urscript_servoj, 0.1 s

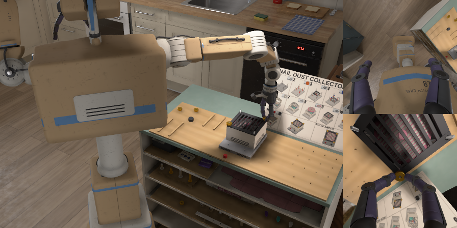R joints 55 94 -100 64 -49 21 67, 126 -721 128, 0 1 -100, 100 1 0, 17, tips 0 -17 145, 0 17 146. L joints 158 2 -109 92 -71 67 -89, 275 72 559, 0 0 -100, 0 -100 0, 126, tips 0 75 146, 0 -74 147. Torso joints 700. Base. Camera -1206 6 1148, 81 -17 -56, -22 -97 -2
servoj([0.9655, 1.6372, -1.7533, 1.1110, -0.8550, 0.3599, 1.1645]) # right
rq_move(220) # right
set_thumb([0.000, -0.017, 0.145]) # right
set_index([0.000, 0.017, 0.146]) # right
servoj([2.7569, 0.0382, -1.8952, 1.6143, -1.2378, 1.1721, -1.5614]) # left
rq_move(0) # left
set_thumb([0.000, 0.075, 0.146]) # left
set_index([0.000, -0.074, 0.147]) # left
set_torso([0.700])
set_base([0.000, 0.000, 0.0000])

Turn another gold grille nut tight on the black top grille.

servoj([0.9771, 1.6447, -1.7588, 1.1238, -0.8571, 0.3471, 1.6638]) # right
rq_move(249) # right
set_thumb([0.000, -0.003, 0.139]) # right
set_index([0.000, -0.004, 0.137]) # right
servoj([2.7565, 0.0392, -1.8943, 1.6156, -1.2377, 1.1712, -1.5605]) # left
